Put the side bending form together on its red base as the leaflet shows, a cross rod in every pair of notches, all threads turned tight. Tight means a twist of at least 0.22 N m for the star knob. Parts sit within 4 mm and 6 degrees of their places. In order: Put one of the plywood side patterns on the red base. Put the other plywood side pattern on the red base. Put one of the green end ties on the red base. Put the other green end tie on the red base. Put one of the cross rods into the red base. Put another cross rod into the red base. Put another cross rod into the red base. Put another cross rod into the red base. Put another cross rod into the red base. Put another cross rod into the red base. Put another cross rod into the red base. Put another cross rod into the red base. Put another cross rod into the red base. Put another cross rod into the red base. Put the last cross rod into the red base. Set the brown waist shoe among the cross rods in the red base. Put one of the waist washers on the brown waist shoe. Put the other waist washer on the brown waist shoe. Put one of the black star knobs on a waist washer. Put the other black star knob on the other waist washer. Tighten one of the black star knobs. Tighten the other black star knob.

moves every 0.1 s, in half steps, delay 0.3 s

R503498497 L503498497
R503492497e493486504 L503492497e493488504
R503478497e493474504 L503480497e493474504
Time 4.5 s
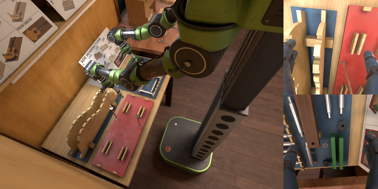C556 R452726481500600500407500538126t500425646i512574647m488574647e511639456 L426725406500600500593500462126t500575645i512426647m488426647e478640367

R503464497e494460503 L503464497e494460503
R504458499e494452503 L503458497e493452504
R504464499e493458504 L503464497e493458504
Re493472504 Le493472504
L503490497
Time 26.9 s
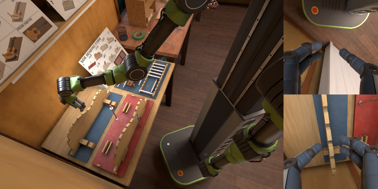C556 R385705369512599496592488463033t500474645i512525646m488525646e479641382 L579797292500600500595500531034t500526646i512475647m488475647e586658294

R501578501500500503500
R504574499
R507564499
R506548497
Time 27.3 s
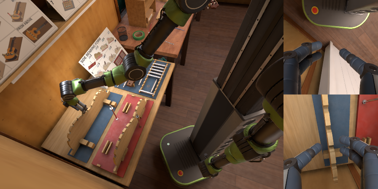C556 R384715369512599496592487463033t500474645i512525646m488525646e477639382 L579797292500600500595500531034t500526646i512475647m488475647e586658294

R507536499
hold
hold
R503502500
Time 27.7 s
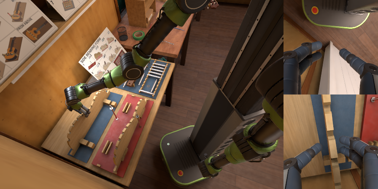C556 R385725369511599496592488463033t500474645i512525646m488525646e474637381 L579797292500600500595500531034t500526646i512475647m488475647e586658294

hold
hold
hold
Rt500505500i500496500m500496500
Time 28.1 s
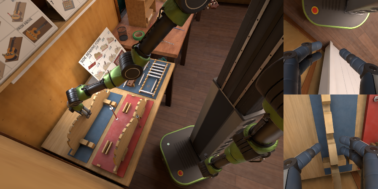C556 R385727368511599496592488463033t500474645i512525646m488525646e474637381 L579797292500600500595500531034t500526646i512475647m488475647e586658294

hold
Ri500496500m500496500
Rt500505500i500496500m500496500
Rt500505500i500496500m500496500
Ri500496500m500496500
Rt500505500i500496500m500496500
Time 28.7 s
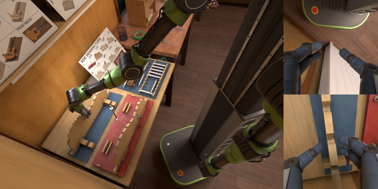C556 R385727368511599496592488463025t500479645i512521646m488521646e474637381 L579797292500600500595500531034t500526646i512475647m488475647e586658294

Rt500505500i500496500m500496500
Rt500505500i500496500m500496500
Rt500505500i500496500m500496500
Rt500505500i500496500m500496500
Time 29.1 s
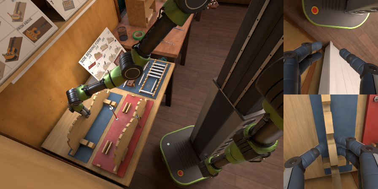C556 R385727368511599496592488463015t500484645i512517646m488517646e474637381 L579797292500600500595500531034t500526646i512475647m488475647e586658294

Rt500501500i500499500m500499500
Rt500511495i500492497m500492497
Rt500521488i500484492m500484492
Rt500528483i500478489m500478489
Rt500526484
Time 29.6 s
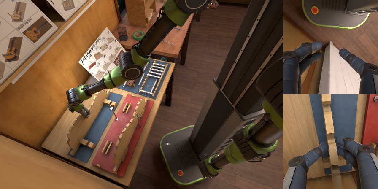C556 R385727368511599496592488463009t500488646i512514647m488514647e474637381 L579797292500600500595500531034t500526646i512475647m488475647e586658294

R501488501i500478490m500478490
R503476500
R500448500
R501418499
R516394494
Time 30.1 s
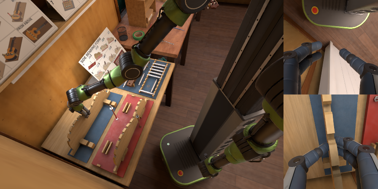C556 R385727369511599496592488463005t500490644i512513646m488513646e475638381 L579797292500600500595500531034t500526646i512475647m488475647e586658294

R540374488
R569370481
R588370475
R596374472501500499500
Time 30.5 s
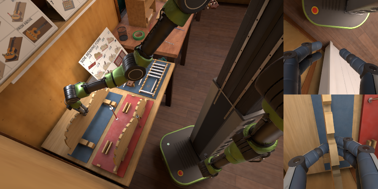C556 R386715368510599496592489463005t500490644i512513646m488513646e481643382 L579797293500600500595500531034t500526646i512475647m488475647e586658294

R599376470
R599378470
R599378470
R605390470
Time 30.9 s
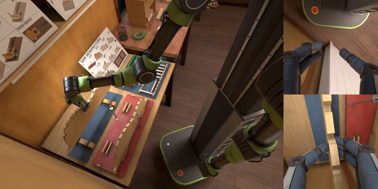C556 R398695364510599496592490463005t500490644i512513646m488513646e493650382 L579797293500600500595500531034t500526646i512475647m488475647e586658294

R618408466502500496500
R622446465
R615488466
R589530473
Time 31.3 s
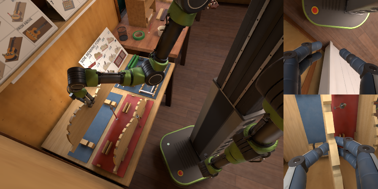C556 R414677360510599496592490463005t500490644i512513646m488513646e501653382 L579797292500600500595500531034t500526646i512475647m488475647e586658294

R556560484
R527576494
R508582500
R504584502
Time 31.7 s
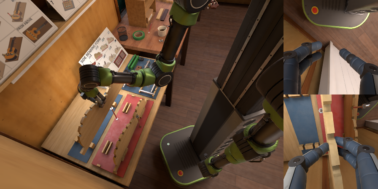C556 R430676355511599497592489463005t500490644i512513646m488513646e512657383 L579797292500600500595500531034t500526646i512475647m488475647e586658294

R501584501
R504584502t500524486i500477489m500478489
R504584502
R503584500
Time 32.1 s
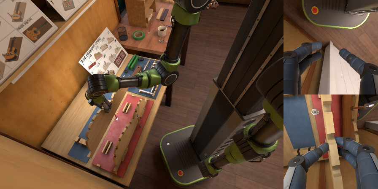C556 R432690354512599497592488463005t500490644i512513646m488513646e517658385 L579797292500600500595500531034t500526646i512475647m488475647e586658294

R503584500
R503578500
R503566500
R503546500
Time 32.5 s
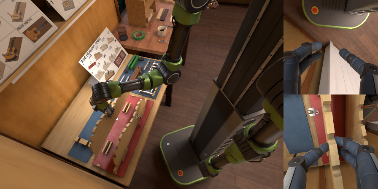C556 R432704354512599497592488463005t500490644i512513646m488513646e519659387 L579797292500600500595500531034t500526646i512475647m488475647e586658294

R503524500
hold
R501500501
hold
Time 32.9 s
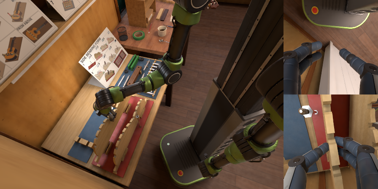C556 R432714354512599497592488463005t500490644i512513646m488513646e520659387 L579797292500600500595500531034t500526646i512475647m488475647e586658294

hold
hold
R500500500503500497500
R500506500505500493500
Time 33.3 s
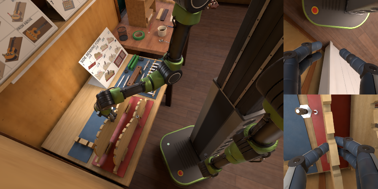C556 R432715354511599497592488463005t500490644i512513646m488513646e520659387 L579797292500600500595500531034t500526646i512475647m488475647e586658294

R499516499
R499524499
R500530500501500499500
R503528500
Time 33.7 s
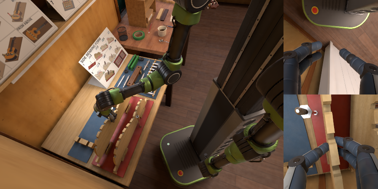C556 R432717354514599498592487463005t500490644i512513646m488513646e518658386 L579797292500600500595500531034t500526646i512475647m488475647e586658294

R500520497
R499510493
R498502491
R498500491
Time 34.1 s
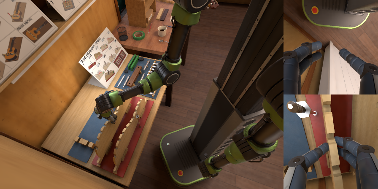C556 R432722354515599499592486463005t500490644i512513646m488513646e517658386 L579797292500600500595500531034t500526646i512475647m488475647e586658294

R499502496499500501500
R501506501496500501500
R505510506
R505516509494500503500t500518491i500482492m500483492
